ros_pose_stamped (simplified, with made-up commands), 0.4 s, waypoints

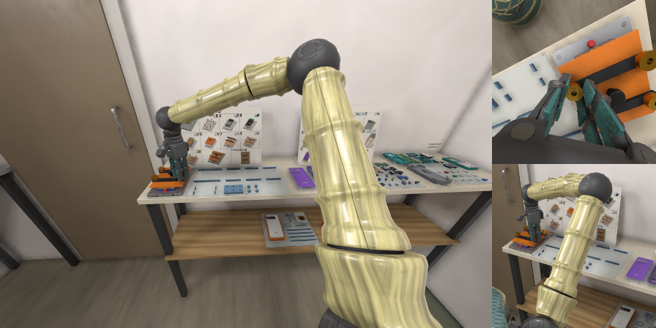R 772 -162 63, 0 1 -100, 96 29 0, 23. Base. Head -35 28. Camera 125 -53 433, 72 -50 -48, -57 -82 0
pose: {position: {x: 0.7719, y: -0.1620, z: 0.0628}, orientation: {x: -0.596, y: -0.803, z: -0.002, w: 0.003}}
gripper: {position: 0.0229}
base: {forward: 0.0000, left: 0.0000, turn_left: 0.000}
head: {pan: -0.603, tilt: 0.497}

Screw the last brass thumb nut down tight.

pose: {position: {x: 0.7722, y: -0.1616, z: 0.0630}, orientation: {x: -0.880, y: -0.474, z: -0.002, w: 0.003}}
gripper: {position: 0.0170}
base: {forward: 0.0008, left: 0.0001, turn_left: 0.000}
head: {pan: -0.591, tilt: 0.494}
